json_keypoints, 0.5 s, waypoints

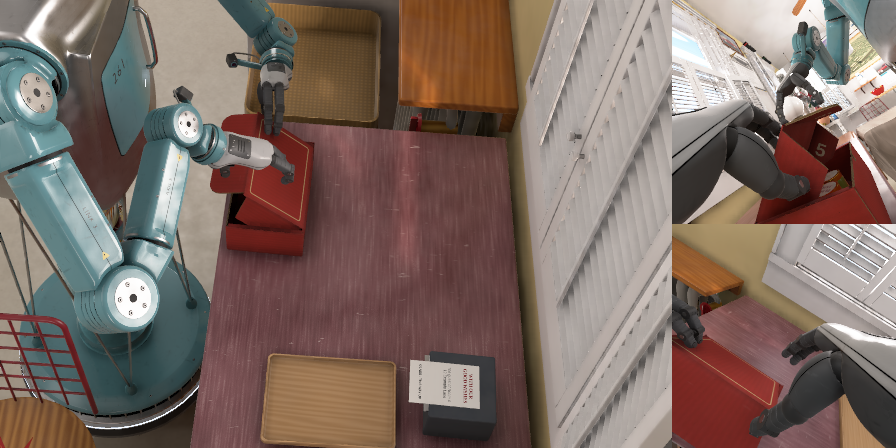R 344 -56 966, 5 26 -96, 99 7 7, 87, tips 15 -4 124, 22 98 125, 4 98 125. L 342 109 892, 6 -83 -56, -21 53 -82, 52, tips 15 -14 125, 21 -83 126, 4 -79 125. Base. Camera 513 -1057 2224, -1 59 -81, 99 11 6
{"right": {"points": [337.7, -87.0, 1081.9, 290.3, -59.7, 962.4, 397.1, -51.7, 970.1], "thumb": [15.2, -4.5, 124.4], "index": [21.5, 98.3, 125.5], "middle": [3.7, 97.7, 125.0]}, "left": {"points": [334.7, 208.4, 958.9, 334.3, 128.4, 862.5, 349.7, 89.7, 921.6], "thumb": [15.5, -13.6, 124.6], "index": [20.7, -82.8, 125.6], "middle": [4.0, -78.9, 125.2]}, "base": [0.0, 0.0, 0.000]}

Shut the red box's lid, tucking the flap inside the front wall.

{"right": {"points": [344.6, 19.4, 1048.0, 283.2, -12.6, 939.5, 364.2, 29.6, 921.2], "thumb": [15.3, 3.1, 125.0], "index": [21.0, 92.3, 126.1], "middle": [3.7, 93.1, 125.5]}, "left": {"points": [334.6, 208.6, 959.5, 334.0, 128.2, 863.7, 349.9, 90.6, 921.0], "thumb": [15.7, -14.8, 124.6], "index": [20.7, -81.2, 125.6], "middle": [3.9, -78.2, 125.1]}, "base": [-0.7, -0.1, 0.000]}
